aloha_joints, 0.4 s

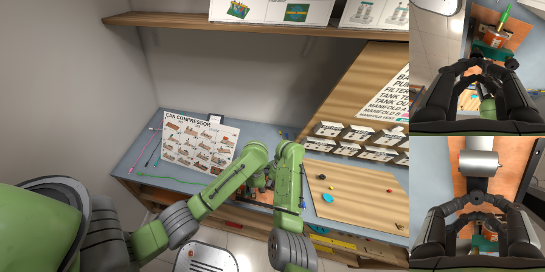R joints 4 -17 68 58 125 140 -62, 483 -224 70, 0 0 -100, -100 -6 0, 20, tips 18 -18 145, 18 18 145, -18 5 141, -18 -5 141. L joints -42 -11 69 61 58 -134 -72, 406 -141 142, 7 -25 -97, 97 23 1, 0, tips 18 4 145, 18 -5 146, -18 -5 146, -18 5 146. Torso joints 768. Base. Camera 107 18 754, 65 15 -74, 23 -97 0
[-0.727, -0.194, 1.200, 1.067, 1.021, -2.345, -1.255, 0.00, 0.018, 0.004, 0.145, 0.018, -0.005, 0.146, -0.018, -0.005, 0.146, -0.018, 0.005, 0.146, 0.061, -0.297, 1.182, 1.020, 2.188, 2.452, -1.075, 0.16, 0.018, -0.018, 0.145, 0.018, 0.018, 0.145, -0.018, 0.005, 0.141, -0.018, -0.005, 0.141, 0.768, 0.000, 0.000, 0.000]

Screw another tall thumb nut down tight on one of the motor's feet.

[-0.722, -0.198, 1.173, 1.076, 1.009, -2.317, -1.278, 0.00, 0.018, -0.013, 0.137, 0.018, 0.022, 0.131, -0.018, 0.019, 0.132, -0.018, -0.019, 0.132, 0.065, -0.220, 1.087, 1.062, 2.150, 2.506, -0.682, 0.03, 0.018, 0.008, 0.133, 0.018, -0.017, 0.126, -0.018, -0.016, 0.129, -0.018, 0.016, 0.129, 0.767, 0.000, 0.000, 0.000]
